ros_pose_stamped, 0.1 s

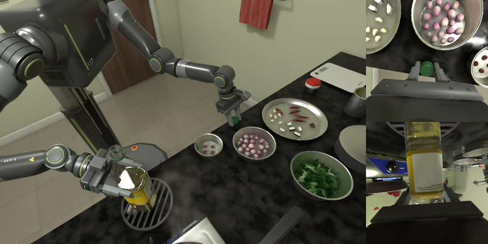R 392 -410 178, 95 -2 -31, 0 100 -4, 74. L 669 -29 46, 25 -11 -96, -66 -75 -9, 35. Camera 643 -629 664, -22 66 -72, 97 20 -12
right_pose: {position: {x: 0.3924, y: -0.4101, z: 0.1783}, orientation: {x: -0.009, y: 0.810, z: -0.016, w: 0.585}}
right_gripper: {position: 0.0740}
left_pose: {position: {x: 0.6694, y: -0.0287, z: 0.0462}, orientation: {x: 0.925, y: -0.354, z: 0.140, w: 0.006}}
left_gripper: {position: 0.0351}

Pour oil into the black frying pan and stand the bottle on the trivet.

right_pose: {position: {x: 0.3921, y: -0.4095, z: 0.1797}, orientation: {x: -0.009, y: 0.809, z: -0.016, w: 0.587}}
right_gripper: {position: 0.0645}
left_pose: {position: {x: 0.6692, y: -0.0286, z: 0.0464}, orientation: {x: 0.925, y: -0.354, z: 0.140, w: 0.007}}
left_gripper: {position: 0.0274}
